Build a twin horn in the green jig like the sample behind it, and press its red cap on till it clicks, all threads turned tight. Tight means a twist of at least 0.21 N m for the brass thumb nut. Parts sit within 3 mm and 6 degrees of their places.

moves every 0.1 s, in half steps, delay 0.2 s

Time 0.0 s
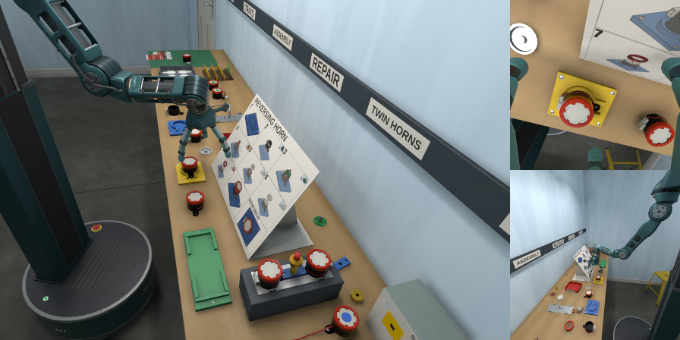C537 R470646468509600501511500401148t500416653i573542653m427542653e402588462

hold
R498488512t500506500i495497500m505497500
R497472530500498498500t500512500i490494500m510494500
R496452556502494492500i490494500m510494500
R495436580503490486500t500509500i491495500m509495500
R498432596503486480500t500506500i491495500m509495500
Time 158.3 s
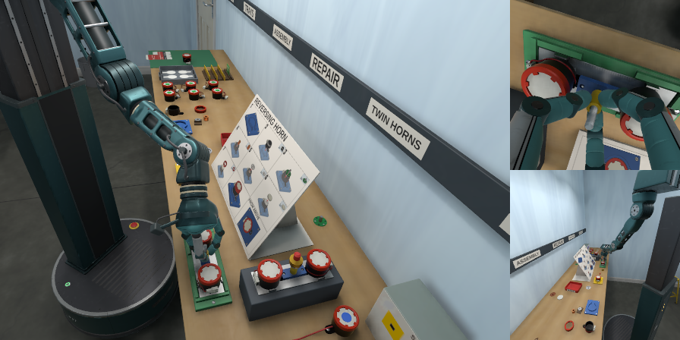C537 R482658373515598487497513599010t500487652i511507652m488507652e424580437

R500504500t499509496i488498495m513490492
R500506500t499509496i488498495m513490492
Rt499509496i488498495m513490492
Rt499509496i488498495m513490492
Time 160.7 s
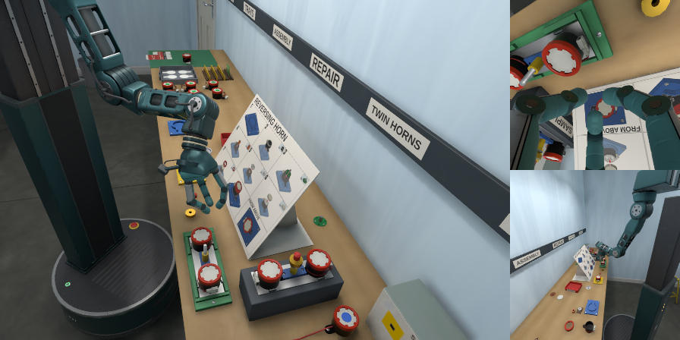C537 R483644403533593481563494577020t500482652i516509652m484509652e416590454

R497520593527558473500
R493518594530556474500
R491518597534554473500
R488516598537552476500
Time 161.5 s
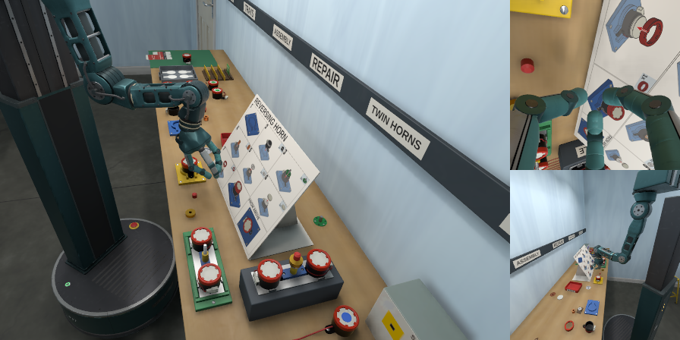C537 R479650447551585486584447488021t500482652i516509652m484509652e400596466

R477492603546542492500
R484488607547538496500
R495486608546534499500
R513486605538528501500
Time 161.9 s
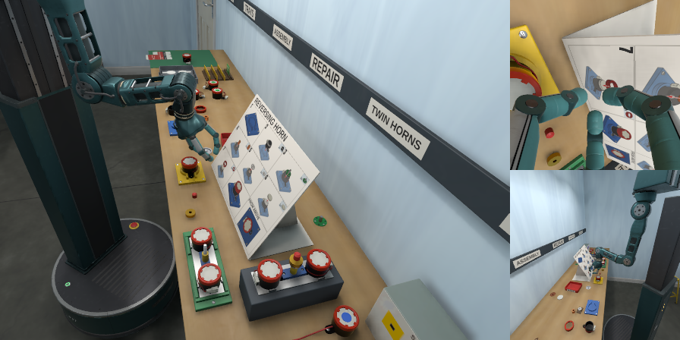C537 R475648467554584495573451452021t500482652i516509652m484509652e392597468

R526490594530522501500
R533494569519512501500
R534496544508506500500
R521498521
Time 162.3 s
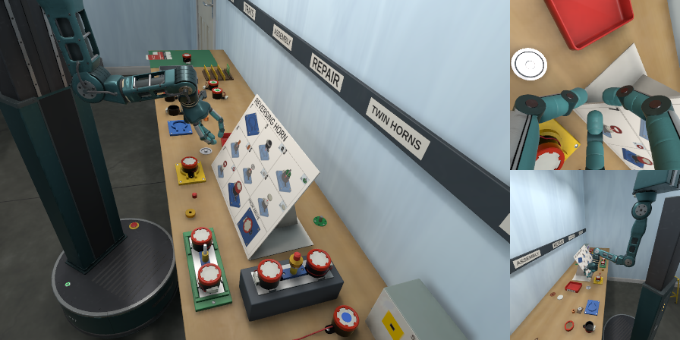C537 R478645489553585506561467428021t500482652i516509652m484509652e393597470

R508500506
hold
hold
Rt500499500i501500500
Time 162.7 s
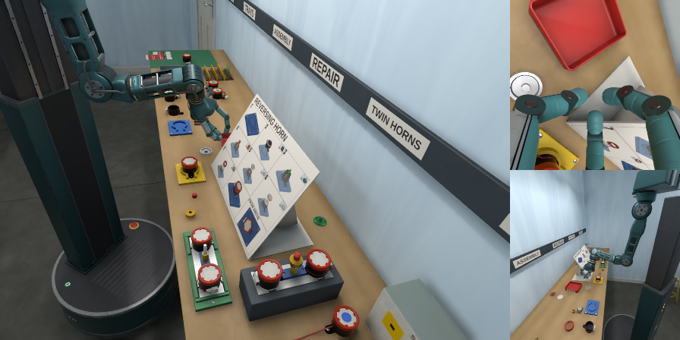C537 R481645492553584506560467427021t500482652i516509652m484509652e396597470

Rt500490503i509505503m492505503
R500500500t500470506i527515506m474515506
Rt500452504i545526503m455526503
Rt500445498i548528498m452528498
Rt500462495i535520494m464521494
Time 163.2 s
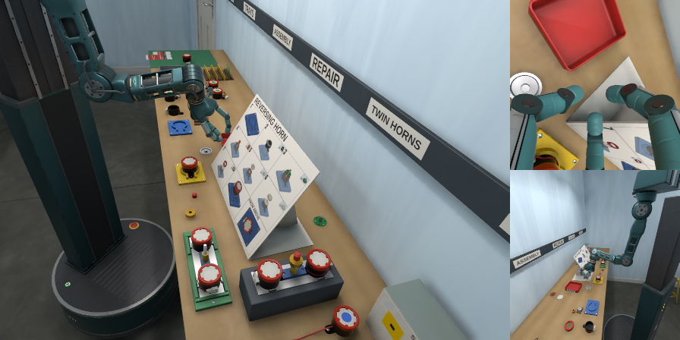C537 R481645492553584506560467427054t500464657i530517657m470517657e396597470

Rt500479495
Ri507504497m493504497
hold
hold
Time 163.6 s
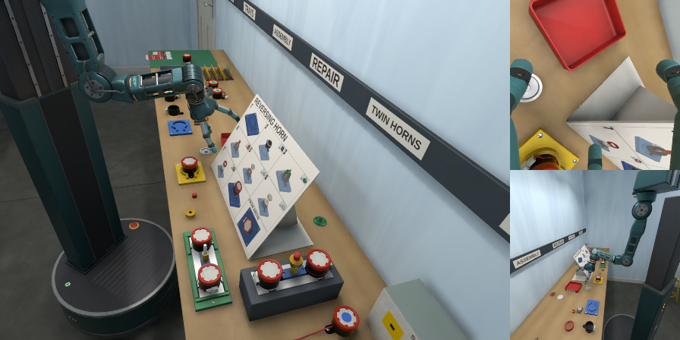C537 R481645492553584506560467427147t500418654i570541653m429541654e396597470

R490496522506506507500t500506500i497499500m502499500
R478494546513512517500t500514500i492496500m507496500
R468490574520518525500t500512500i490494500m510494500
R459488594524522530500t500509500i490494500m510494500
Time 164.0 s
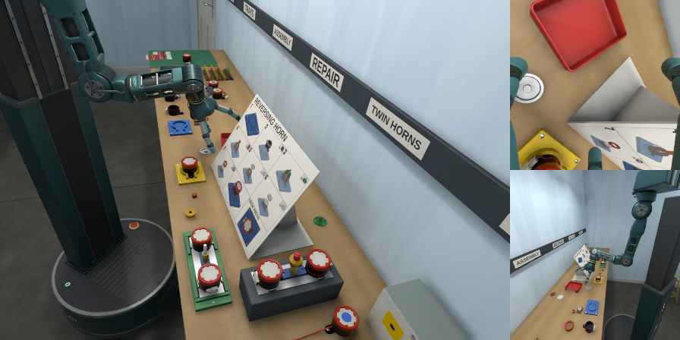C537 R479645495550586508559472424148t500419653i571541653m428541653e396597471

R455488606522526533500t500505500i490494500m509495500
R453490606520528532500t500505500i490494500m509495500
R451496607514530531500t500504500i490494500m510494500
R449504609507530531500t500506500i490494500m509495500
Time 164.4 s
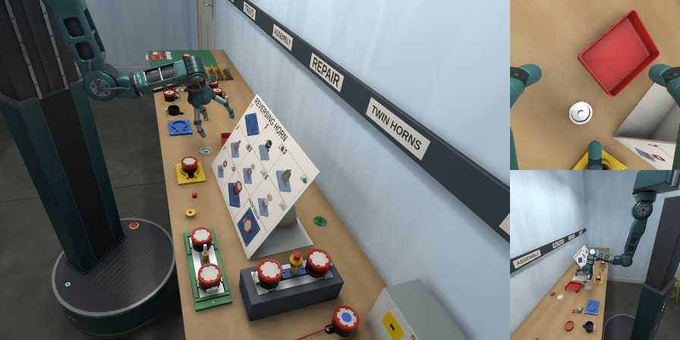C537 R472643513535593514550494414123t500430653i560535653m439535653e397596473

R453520608499530530500t500507500i490494500m510494500
R456538603492528530500t500508500i490494500m510494500
R463552591487524525500t500508499i490494499m510494499
R470562574485520521500t500508499i490494494m510494497
